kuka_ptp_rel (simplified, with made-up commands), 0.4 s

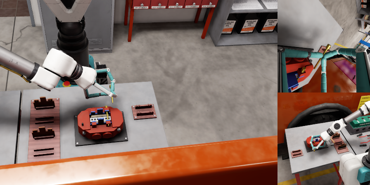R joints 125 26 -132 115 -45 11 132, 475 168 76, -1 72 -70, -1 70 72, 2, tips 0 -10 166, 5 3 167, -6 3 167. Torso joints 158. Camera 1238 41 1027, -62 18 -77, 16 98 10

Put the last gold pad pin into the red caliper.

PTP_REL {A1 -6.61, A2 10.89, A3 4.02, A4 0.17, A5 -1.06, A6 5.67, A7 -8.59}
GRIP(0.3)
